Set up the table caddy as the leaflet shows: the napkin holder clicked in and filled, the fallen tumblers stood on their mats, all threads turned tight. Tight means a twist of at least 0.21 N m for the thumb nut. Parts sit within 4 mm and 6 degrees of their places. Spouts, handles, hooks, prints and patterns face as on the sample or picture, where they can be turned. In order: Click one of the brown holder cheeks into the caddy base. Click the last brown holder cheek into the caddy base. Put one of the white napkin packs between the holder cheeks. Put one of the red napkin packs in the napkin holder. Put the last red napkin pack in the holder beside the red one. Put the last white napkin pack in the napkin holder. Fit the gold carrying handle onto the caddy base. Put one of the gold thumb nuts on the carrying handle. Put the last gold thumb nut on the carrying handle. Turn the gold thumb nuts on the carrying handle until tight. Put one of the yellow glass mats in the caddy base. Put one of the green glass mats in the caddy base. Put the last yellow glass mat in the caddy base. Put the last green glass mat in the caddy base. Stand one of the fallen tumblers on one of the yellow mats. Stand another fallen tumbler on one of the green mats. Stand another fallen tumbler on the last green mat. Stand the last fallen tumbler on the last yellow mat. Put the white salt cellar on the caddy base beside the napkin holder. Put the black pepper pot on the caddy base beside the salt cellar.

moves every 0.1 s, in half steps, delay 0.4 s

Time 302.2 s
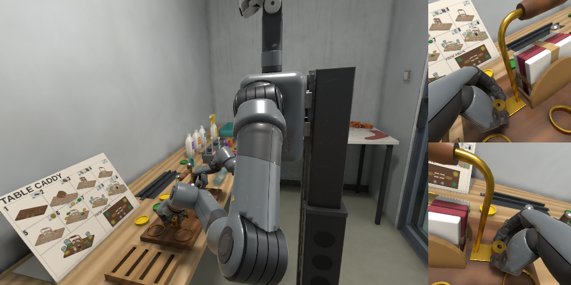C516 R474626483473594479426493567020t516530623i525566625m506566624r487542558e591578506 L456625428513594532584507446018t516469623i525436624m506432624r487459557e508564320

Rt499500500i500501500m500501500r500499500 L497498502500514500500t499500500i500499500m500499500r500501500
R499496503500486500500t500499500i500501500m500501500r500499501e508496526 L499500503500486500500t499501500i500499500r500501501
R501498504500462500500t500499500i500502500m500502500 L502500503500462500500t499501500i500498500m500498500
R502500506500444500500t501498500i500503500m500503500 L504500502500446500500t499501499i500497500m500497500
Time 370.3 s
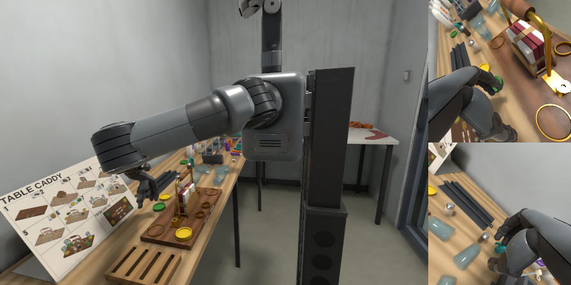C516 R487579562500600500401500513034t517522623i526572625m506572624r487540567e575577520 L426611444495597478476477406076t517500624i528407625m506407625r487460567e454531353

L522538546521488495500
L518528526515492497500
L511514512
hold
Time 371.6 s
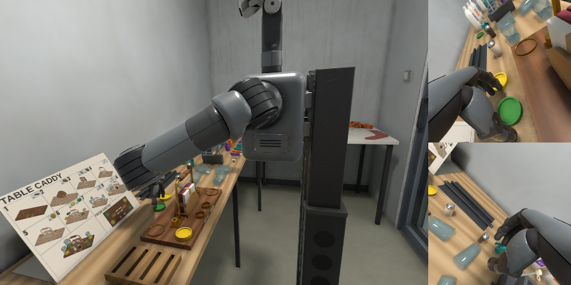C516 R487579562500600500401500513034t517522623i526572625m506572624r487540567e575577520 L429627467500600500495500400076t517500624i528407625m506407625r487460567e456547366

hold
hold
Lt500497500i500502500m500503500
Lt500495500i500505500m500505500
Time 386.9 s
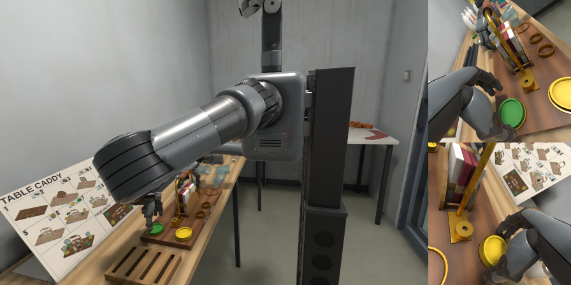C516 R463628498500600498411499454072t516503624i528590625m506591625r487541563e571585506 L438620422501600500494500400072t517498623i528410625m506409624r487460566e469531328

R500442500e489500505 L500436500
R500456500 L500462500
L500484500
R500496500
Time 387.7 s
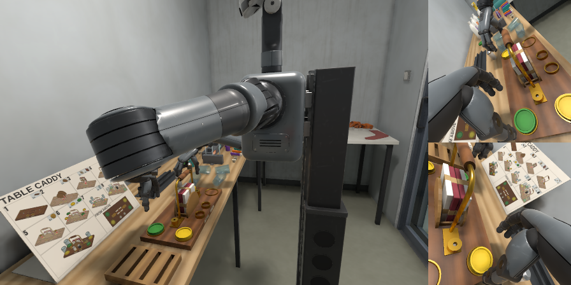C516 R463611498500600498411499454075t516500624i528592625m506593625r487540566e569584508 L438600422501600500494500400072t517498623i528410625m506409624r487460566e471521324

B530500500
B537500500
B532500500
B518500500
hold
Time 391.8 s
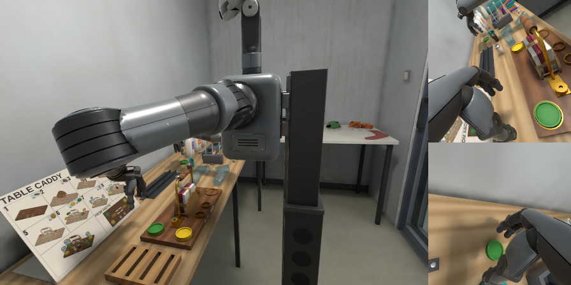C516 R437612598507600494454509588075t516500624i528592625m506593625r487540566e520572528 L424600427501600500494500400072t517498623i528410625m506409624r487460566e456521328

R507528514505510504500
hold
hold
hold
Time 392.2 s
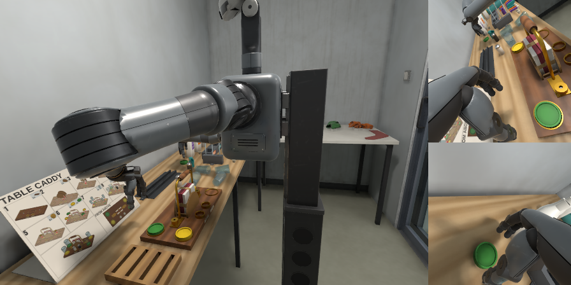C516 R440622609501600498476502597075t516500624i528592625m506593625r487540566e516570529 L424600427501600500494500400072t517498623i528410625m506409624r487460566e456521328

hold
R498514497
R495526493500502500500
R495532493
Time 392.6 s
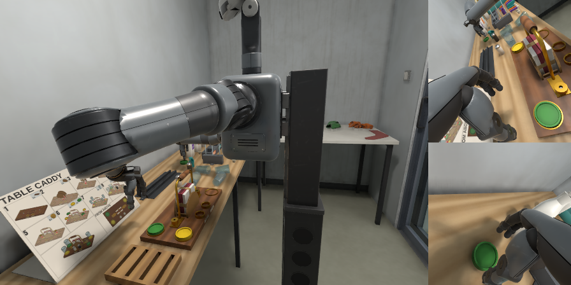C516 R441624610500600500478500598075t516500624i528592625m506593625r487540566e515570528 L424600427501600500494500400072t517498623i528410625m506409624r487460566e456521328

R498532497
R502532499
R502528499
R500516500
hold
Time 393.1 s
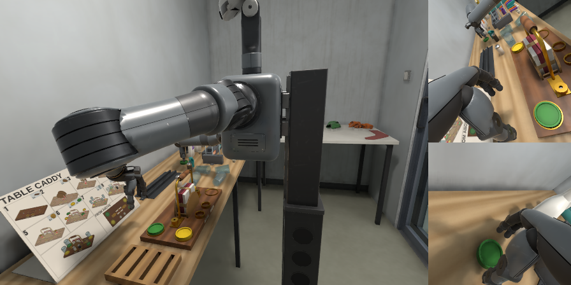C516 R440628609500600500479500598075t516500624i528592625m506593625r487540566e514570527 L424600427501600500494500400072t517498623i528410625m506409624r487460566e456521328

R500500500
Rt501502500i500499500m500497500
Rt501505500i500497500m500495500
Rm500495500
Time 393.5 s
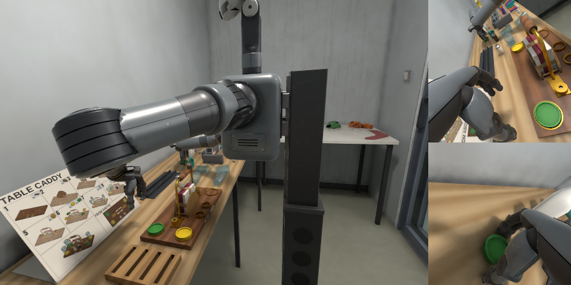C516 R440634609500600500479500598075t516500624i528592625m506593625r487540566e513570527 L424600427501600500494500400072t517498623i528410625m506409624r487460566e456521328

Rt500505500i500497500m500495500
Rt500505500i500497500m500495500
Rm500495500
Rt500504500i500497500m500495500
Rt500504500i500497500m500495500
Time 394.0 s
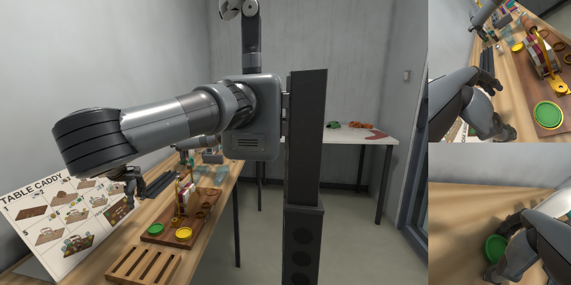C516 R440634609500600500479500598068t517504624i527590625m506589625r487540566e512570527 L424600427501600500494500400072t517498623i528410625m506409624r487460566e456521328

Rt500504500i500497500m500495500
Rt500504500i500497500m500495500
Rt500499500i500496500m500500499
Rm500501500
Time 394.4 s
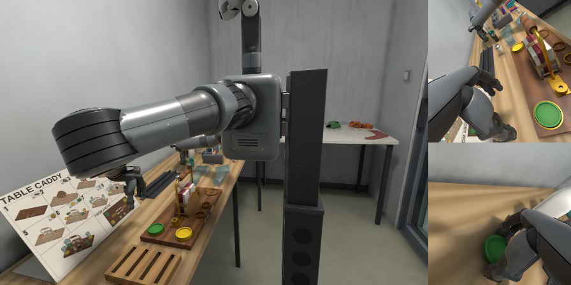C516 R440634609500600500479500598059t517509624i527587625m506583625r487540566e512570527 L424600427501600500494500400072t517498623i528410625m506409624r487460566e456521328

Ri500496500
Ri500495500
Ri500495500
Rt500503500i500499500m500498500
Rt500508500i500499499m500496499r500500499
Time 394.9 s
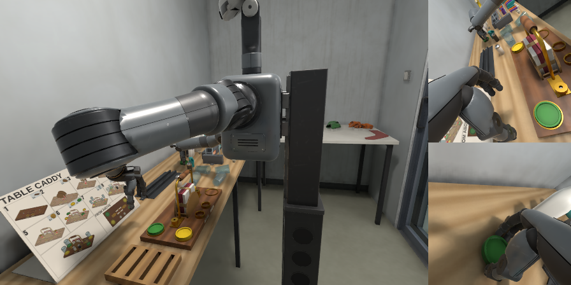C516 R440634609500600500479500598054t517510624i527582625m506580625r487540566e512570527 L424600427501600500494500400072t517498623i528410625m506409624r487460566e456521328

Rt500513499i500497499m500495499r500500497
Ri500495499
Rt501511499i500494500m500494499r500500497
Ri499493499r500500497
hold
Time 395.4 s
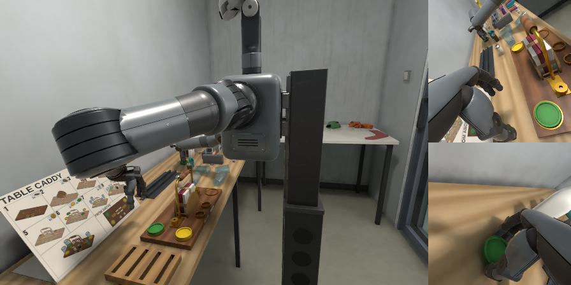C516 R440634609500600500479500598052t517511624i527579625m506579625r487540566e512570527 L424600427501600500494500400072t517498623i528410625m506409624r487460566e456521328

Rt501511499r500500497
R500496500
R500480500r500501497
R500464500500498500500
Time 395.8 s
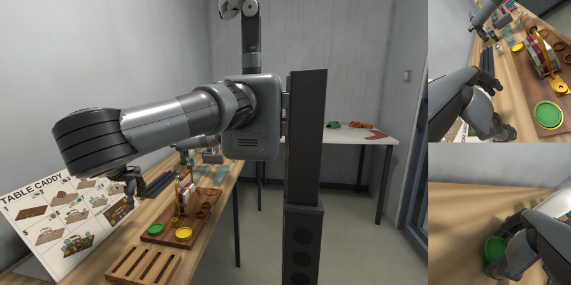C516 R440634609500600500479500598051t517512624i526579625m506579625r487540562e512570527 L424600427501600500494500400072t517498623i528410625m506409624r487460566e456521328

R494458502503492501500
R487464502506484501500r500501499
R480470499507474500500
R476476497510468500500
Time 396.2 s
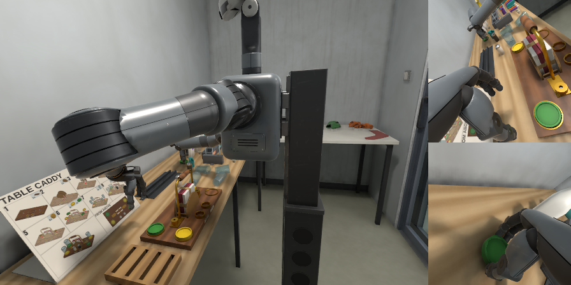C516 R440631609500600500479500598051t517511623i526579624m506579625r487541558e513570527 L423600427501600500494500400072t517498623i528410625m506409624r487460566e456521328

R477480494512464499500
R480482489512464499500
R483482485512464497500
R488484482511464495500
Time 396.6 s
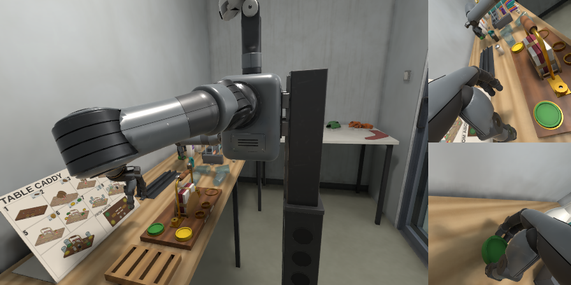C516 R437624609500600504465496594051t517511623i526579624m506579625r487542557e516570528 L424600427501600500494500400072t517498623i528410625m506409624r487460566e456521328

R491484480511464495500
R494484477513464494500
R496486473512464492500
R500488471512466492500
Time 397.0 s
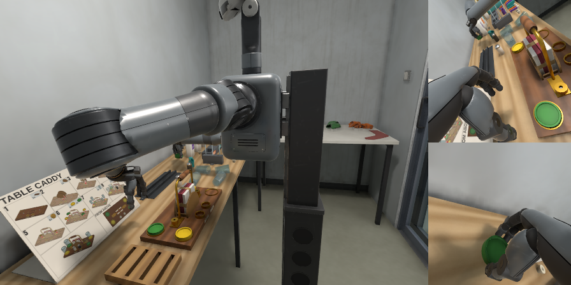C516 R432620607499599513441489580051t517511623i526579624m506579625r487542557e520571529 L424600427501600500494500400072t517498623i528410625m506409624r487460566e456521328

R500488468512466492500
R502488467512466489500
R503488466512466489500
R507490464511466488500e535488520
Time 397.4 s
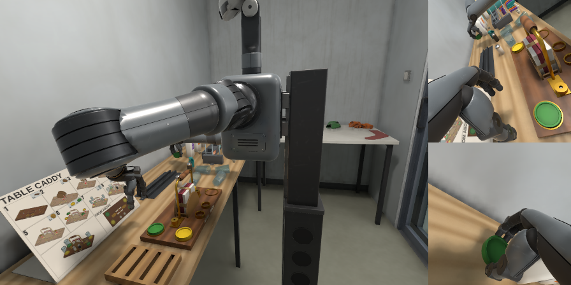C516 R431617603500598522422486561051t517511623i526579624m506579625r487542557e526572531 L424600427501600500494500400072t517498623i528410625m506409624r487460566e456521328

R508490463511466488500
R510488462511466488500
R512490460510466486500
R512490460510466486500
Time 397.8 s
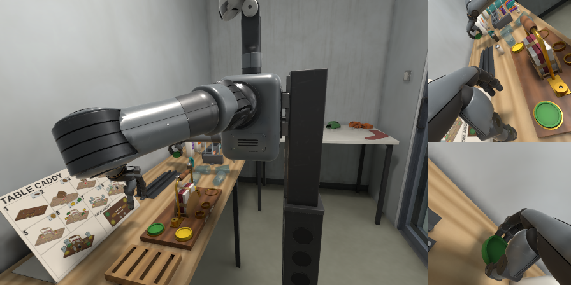C516 R432614596500595531408488537051t517511623i526579624m506579625r487542557e533572533 L423600427501600500494500400072t517498623i528410625m506409624r487460566e456521328

R511492459510468486500
R513492459511468485500
R515492458511466485500
R517492457510466486500
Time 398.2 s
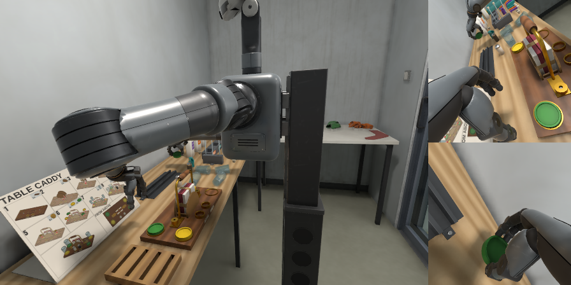C516 R434612588501592540401496512051t517511623i526579624m506579625r487542557e540569537 L424600427501600500494500400072t517498623i528410625m506409624r487460566e456521328

R516492455509466484500
R517492457509468484500
R517494457509468484500
R517494457509466484500
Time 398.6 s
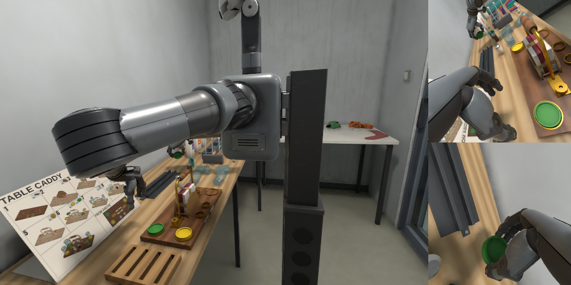C516 R436610579500588548401507487051t517511623i526579624m506579625r487542557e546565540 L424600427501600500494500400072t517498623i528410625m506409624r487460566e456521328

R518494456508466483500
R518494456508466483500t502512499r500501499
R518494456506468484500
R520494455506468484500
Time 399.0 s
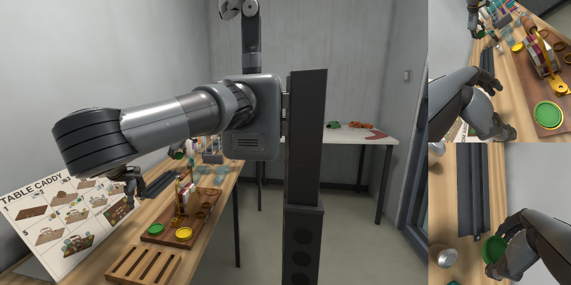C516 R440608570497584553409519465051t517511623i526579624m506579625r487542557e550560544 L424600427501600500494500400072t517498623i528410625m506409624r487460566e456521328

R520494455506466484500
R521496456506466484500
R519496458504466485500
R520496455503466483500
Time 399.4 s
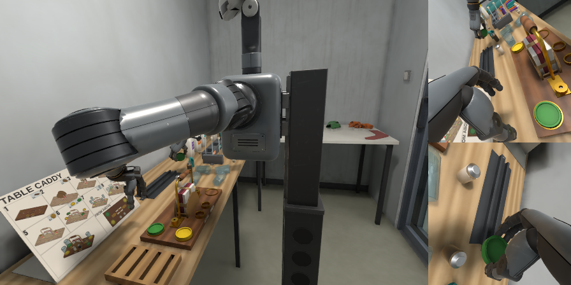C516 R443607560493582557423532445051t518512624i526579624m506579625r486543556e552554547 L424600427501600500494500400072t517498623i528410625m506409624r487460566e456521328

R520496455503466483500
R521498456503466483500
R521498456503466483500
R521498456501466484500
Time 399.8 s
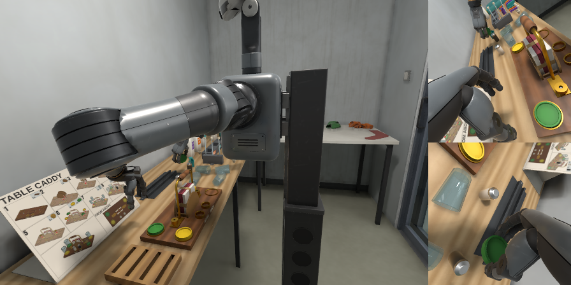C516 R448606551488580558444543429051t518512624i526579624m506579625r486543556e552549550 L424600427501600500494500400072t517498623i528410625m506409624r487460566e456521328

R521498456501466484500
R521498456500466483500
R522498458499466484500
R522500458499466484500
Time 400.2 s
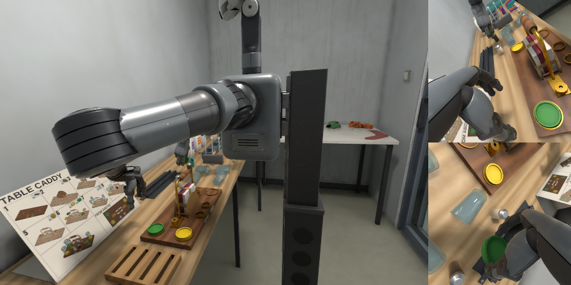C516 R452606541483581557469550419051t518512624i526579624m506579625r486543556e551545552 L424600427501600500494500400072t517498623i528410625m506409624r487460566e456521328

R525502459499466484500
R525502459498466482500
R525502459496466483500
R525502459496466483500
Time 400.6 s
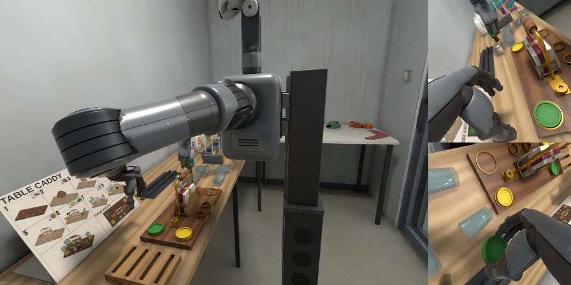C516 R456606532479583552497552415051t518512624i526579624m506579625r486543556e548543553 L423600427501600500494500400072t517498623i528410625m506409624r487460566e456521328

R527504458494466485500
R527504458493466483500
R529506461493466483500
R529508461493468483500t500511499i500494500
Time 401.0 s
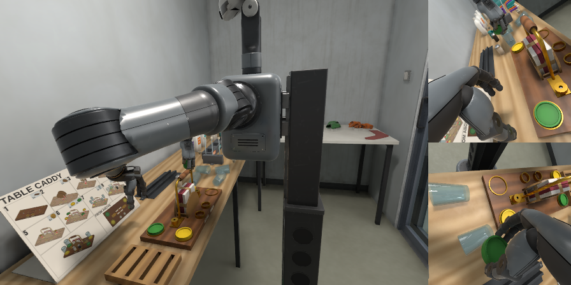C516 R461606523476586544525549417051t518512624i526579624m506579625r486543556e545543553 L424600427501600500494500400072t517498623i528410625m506409624r487460566e456521328

R531510460491468484500
R532508461489468483500
R534510462489468483500
R536512461490468482500
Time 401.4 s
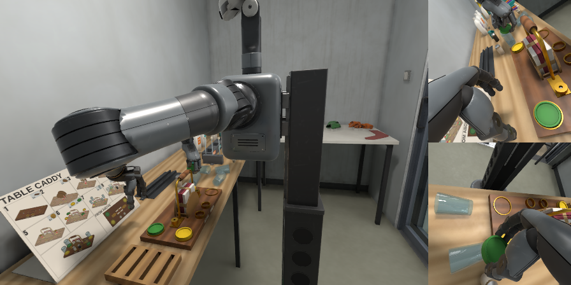C516 R467608514477591534551541425051t518512624i526579624m506579625r486543556e541544553 L424600427501600500494500400072t517498623i528410625m506409624r487460566e456521328

R537512462489468483500
R537514462488468482500
R542516462486468483500
R543516463486470483500
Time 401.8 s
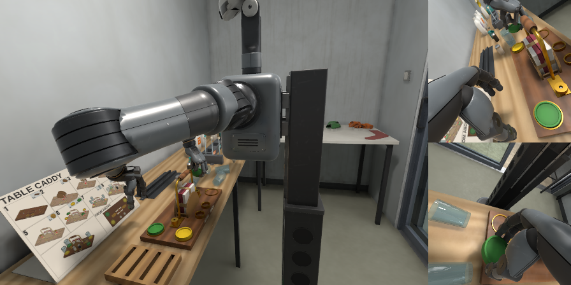C516 R475610504482596522572528437051t517512623i526579625m506579625r486543556e538547552 L424600427501600500494500400072t517498623i528410625m506409624r487460566e456521328

R547520466485472481500
R543524468486474483500e490514492
R530530480490482490500e486502497
R513534491497492495500e489502498
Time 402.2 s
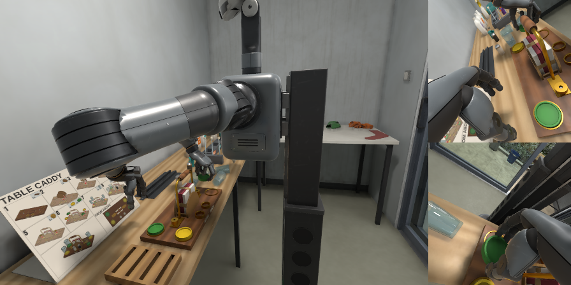C516 R483613496490599509588513455051t517512623i526579625m506579625r486543556e535550550 L423600427501600500494500400072t517498623i528410625m506409624r487460566e456521328

R505524497
hold
hold
hold
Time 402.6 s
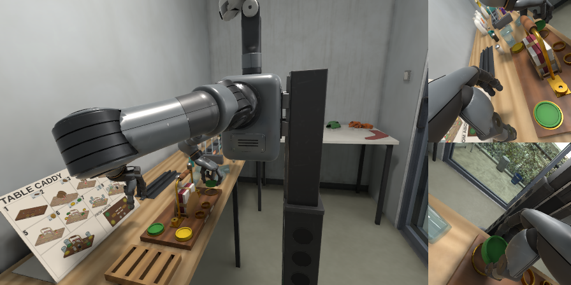C516 R491619490499600500595501469051t517512623i526579625m506579625r486543556e533553548 L424600427501600500494500400072t517498623i528410625m506409624r487460566e456521328

R497510499497500499500
R493520500
R493524500497500499500
R496522501
R498520501
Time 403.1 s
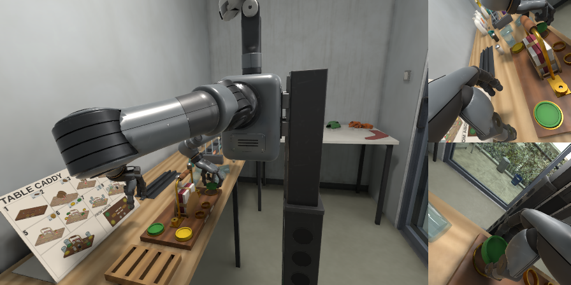C516 R491621490500600500595500469051t517512623i526579625m506579625r486543556e532553548 L424600427501600500494500400072t517498623i528410625m506409624r487460566e456521328

R499514498
R500508500
hold
hold
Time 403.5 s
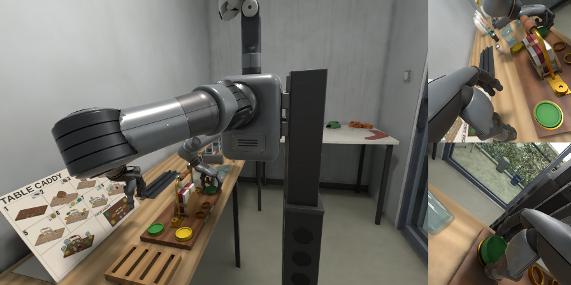C516 R490626490500600498595499469051t517512623i526579625m506579625r486543556e532555547 L423600427501600500494500400072t517498623i528410625m506409624r487460566e456521328

Rt500506500i500497500m500498500
Rt500501500i500501500m500500501
Rt500499500m500501500
Rt500499500i500502500m500502500
Rt500498500i500502500m500503500
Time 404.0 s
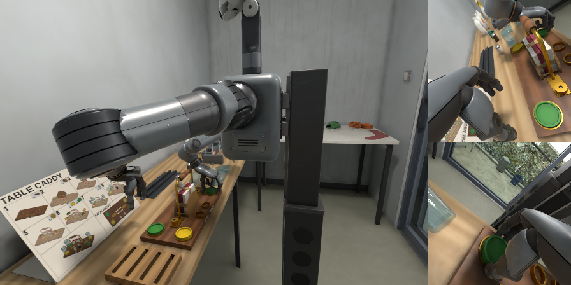C516 R490628489500600498595499469051t517511623i526579625m506579624r486543556e531556546 L424600426501600500494500400072t517498623i528410625m506409624r487460566e456521328

Rt500498500i500503500m500504500
Rt500492500i501509500m500512501r500498504
Rt500494500i501509500m500515500r500497506
Rm500509500r500498507
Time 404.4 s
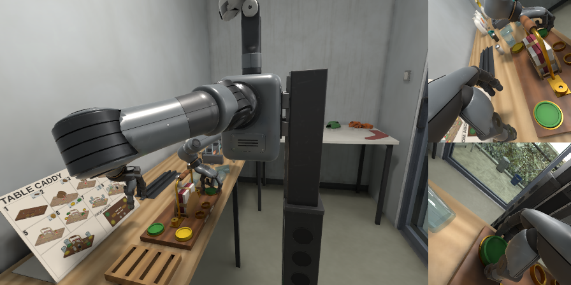C516 R490628490500600498595499469054t517509624i527580625m506579624r486543556e531556546 L424600427501600500494500400072t517498623i528410625m506409624r487460566e456521328

Rm500501500r500499506
R500492500r500500504
R500478500r500500503
R500466500
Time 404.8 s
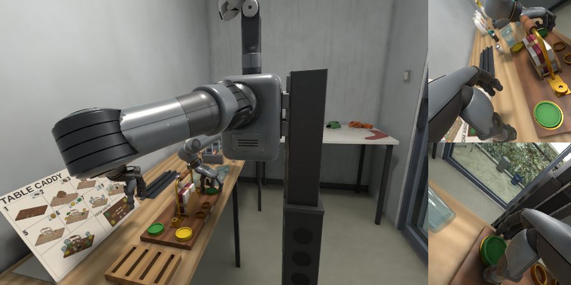C516 R490628490500600498595499469069t517503624i527588625m506590625r487541560e531556546 L424600427501600500494500400072t517498623i528410625m506409624r487460566e456521328

R500464500
R500474500
R500488500
hold
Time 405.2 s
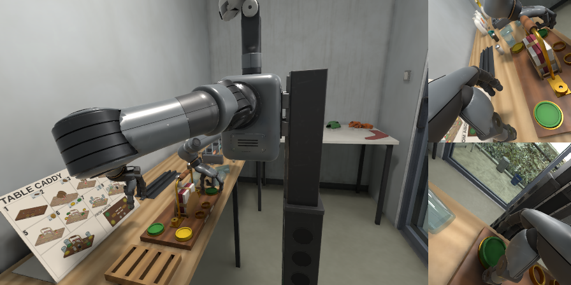C516 R490626490500600498595499469072t517502624i528590625m506591625r487540566e532555547 L424600427501600500494500400072t517498623i528410625m506409624r487460566e456521328

hold
hold
Rt500499500i500503500m500501500r500500501
Rt500494500i501508500m500505500r500499513
